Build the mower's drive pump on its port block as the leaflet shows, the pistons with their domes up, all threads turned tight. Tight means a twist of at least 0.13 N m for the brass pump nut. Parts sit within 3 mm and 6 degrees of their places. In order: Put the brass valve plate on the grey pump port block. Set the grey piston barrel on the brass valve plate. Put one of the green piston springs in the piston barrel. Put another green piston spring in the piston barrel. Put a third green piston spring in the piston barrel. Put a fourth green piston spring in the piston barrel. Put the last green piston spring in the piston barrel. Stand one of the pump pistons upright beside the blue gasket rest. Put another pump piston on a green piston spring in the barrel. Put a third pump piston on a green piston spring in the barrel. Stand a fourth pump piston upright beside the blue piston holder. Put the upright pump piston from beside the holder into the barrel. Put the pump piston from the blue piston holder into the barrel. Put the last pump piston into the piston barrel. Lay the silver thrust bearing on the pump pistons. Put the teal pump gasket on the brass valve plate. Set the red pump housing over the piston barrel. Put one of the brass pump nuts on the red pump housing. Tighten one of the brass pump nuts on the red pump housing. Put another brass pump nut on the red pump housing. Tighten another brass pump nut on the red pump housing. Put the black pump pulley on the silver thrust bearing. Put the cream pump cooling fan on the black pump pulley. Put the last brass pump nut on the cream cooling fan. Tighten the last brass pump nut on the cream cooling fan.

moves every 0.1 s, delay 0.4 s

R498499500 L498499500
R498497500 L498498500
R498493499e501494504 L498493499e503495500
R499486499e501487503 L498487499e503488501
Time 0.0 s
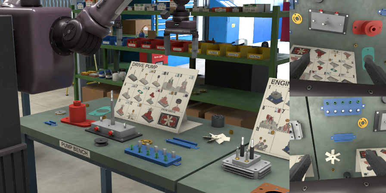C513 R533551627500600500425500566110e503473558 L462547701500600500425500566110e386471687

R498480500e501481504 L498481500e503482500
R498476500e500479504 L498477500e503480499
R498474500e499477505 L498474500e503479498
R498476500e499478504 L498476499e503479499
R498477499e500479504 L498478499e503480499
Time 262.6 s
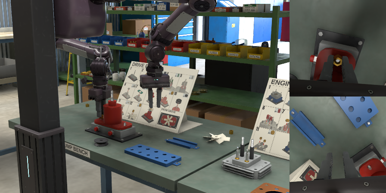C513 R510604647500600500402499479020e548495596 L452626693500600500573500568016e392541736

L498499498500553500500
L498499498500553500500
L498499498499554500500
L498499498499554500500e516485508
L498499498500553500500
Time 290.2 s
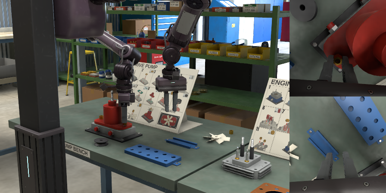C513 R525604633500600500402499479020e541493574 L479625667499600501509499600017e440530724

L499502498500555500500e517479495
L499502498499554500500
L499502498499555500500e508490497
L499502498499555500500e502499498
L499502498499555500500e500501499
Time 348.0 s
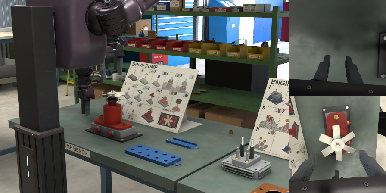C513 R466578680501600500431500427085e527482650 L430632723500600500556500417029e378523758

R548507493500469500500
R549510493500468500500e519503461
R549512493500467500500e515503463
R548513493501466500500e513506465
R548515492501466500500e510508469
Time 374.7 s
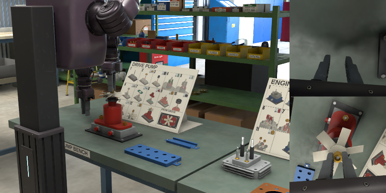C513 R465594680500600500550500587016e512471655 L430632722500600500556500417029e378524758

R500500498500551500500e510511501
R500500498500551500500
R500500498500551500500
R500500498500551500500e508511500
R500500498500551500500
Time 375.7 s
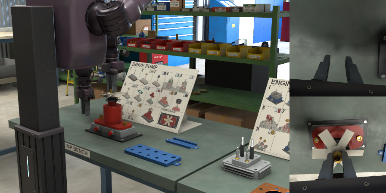C513 R465594680500600500562500421016e522484656 L430632722500600500556500417029e378524758

R500500498500551500500e506511499
R500500498500551500500
R500500498500552500500
R500500498500550500500e505510500
R500500498500544500500
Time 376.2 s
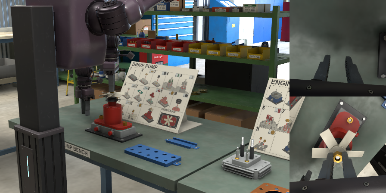C513 R465594680500600500469500405016e526490656 L430632722500600500556500417029e378523758

R500500498500537500510
R500500498500522500500
hold
hold
hold
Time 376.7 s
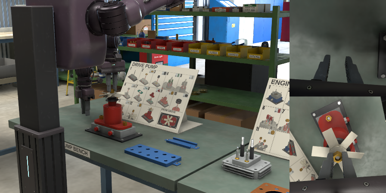C513 R465594680500600500406500465016e528495656 L430632722500600500556500417029e378523758

hold
hold
R500499499
R500498499500498500500
R500498499500485500500
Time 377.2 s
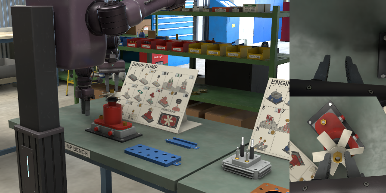C513 R465595680500600500403500477026e528496656 L430632722500600500556500417029e378523758

R500499499500470500500e499492499
R500500499500459500500
R499500499500452500500
R500499499501449500500e496488499
R500499498500449501500
R500499498500449500500
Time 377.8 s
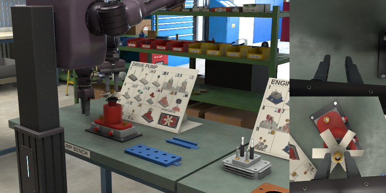C513 R466594680500600500415500448026e527493656 L430632722500600500556500417029e378523758

R500500498500448500500e494488500
R500500498500448500500
R500499499501449500500
R500499499501449500500e494488499
R500500499500449500500
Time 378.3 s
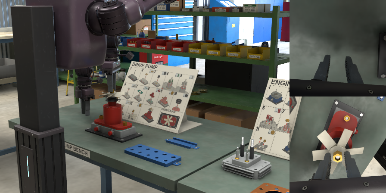C513 R465594680500600500494500400026e524487656 L430632722500600500556500417029e378523758

R500500498500449500500
R500499498500449500500e492488498
R500499499500449500500
R500499499500449500500
R500499498500449501500e492488498
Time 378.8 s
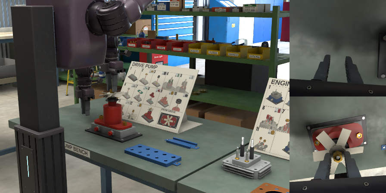C513 R465594680500600500579500439026e520481656 L430632722500600500556500417029e378523758

R500500498500448501500
R500500499501449500500
R500499499501449500500
R500499499500449500500e488488499
R500500498500449500500
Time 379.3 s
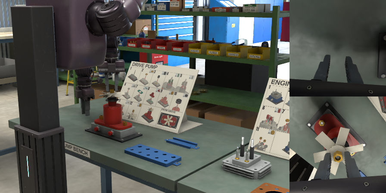C513 R465594680500600500595500532026e515474656 L430632722500600500556500417029e378523758

R500500498500449500500
R500500498500448500500
R500499499500448500500e486489498
R500499499500450500500
R500499498500456500500
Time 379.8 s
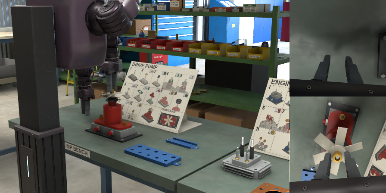C513 R465594680500600500527500596026e509468655 L430632722500600500556500417029e378523758

R500499498500464501500
R500500499500478500500
hold
hold
hold
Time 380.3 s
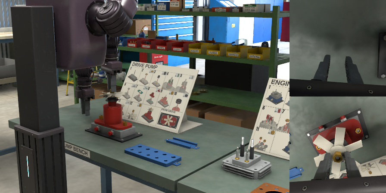C513 R465594680500600500441500581026e503464654 L430632722500600500556500417029e378524758

R500499498500500500474
hold
hold
hold
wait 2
R500500499501503500500
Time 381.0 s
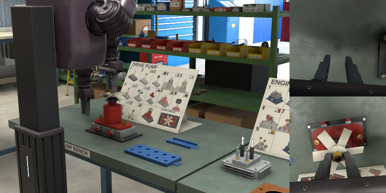C513 R465594680500600500431500572026e502463655 L430632722500600500556500417029e378524758

R500500499501515500500
R500500499500529501500e507505501
R500500499500541501500
R500500499500548500500
R500500499500550500500
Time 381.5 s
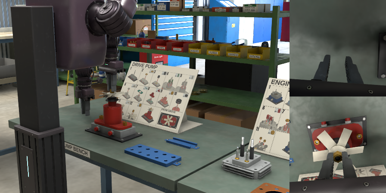C513 R465594680500600500435500576016e503464655 L430632722500600500556500417029e378524758

R500500499500550500500
R500500498500551500500e511510501
R500500498500551500500
R500500498500551500500
R500500498500550500500
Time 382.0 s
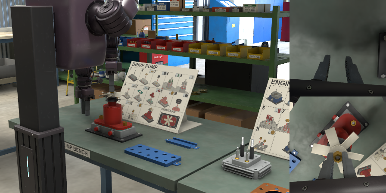C513 R465594680500600500512500599016e510469655 L430632722500600500556500417029e378523758

R500500498500550500500e509510502
R500500498500551500500
R500500498500551500500
R500500498500551500500
R500500498500551500500e508511501
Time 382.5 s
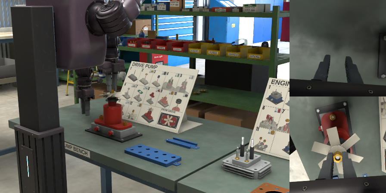C513 R465594680500600500588500547016e515475656 L430632723500600500556500417029e378523758

R500500498500551500500
R500500498500551500500
R500500498500550500500e507511500
R500500498500550500500
R499500498500550500500
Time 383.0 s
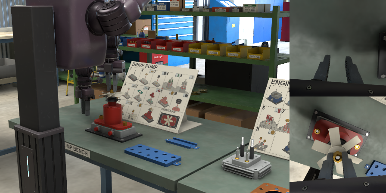C513 R465594680500600500589500454016e521481656 L430632723500600500556500417029e378523758

R499500498500545500500e506511501
R499500498500536501500
R499500498500521501500
hold
hold
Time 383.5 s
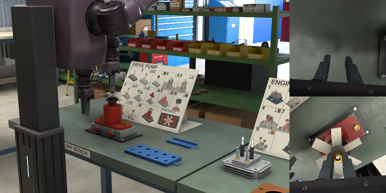C513 R466594680500600500515500401016e524487656 L430632722500600500556500417029e378523758

R501500498500502500512
hold
hold
hold
hold
hold
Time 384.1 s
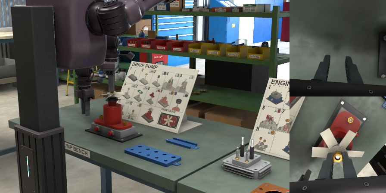C513 R465594680500600500490500401017e525489656 L430632722500600500556500417029e378523758

R499499499
R499495499
R502490499
R508484498e505488487
R516480498
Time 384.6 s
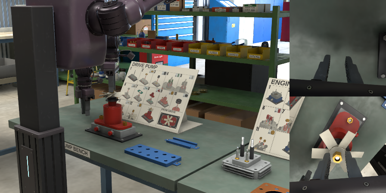C513 R466594680500600500489500401029e525489656 L430632722500600500556500417029e378523758

R527479497
R536481496
R541483496
R541484497
R539485497e511493464
